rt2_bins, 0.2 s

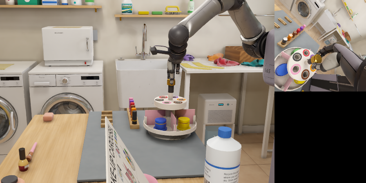R 502 -111 224, 1 1 -100, -40 -92 -1, 26, tips 13 20 105, 20 59 105, 5 58 105, -9 36 47. Base. Camera 1023 926 486, -33 -91 -26, -94 34 1

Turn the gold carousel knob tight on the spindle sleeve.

0 128 128 128 127 129 105 170 126 122 129 127 131 128 128 130 128 128 128 128 128 128 128
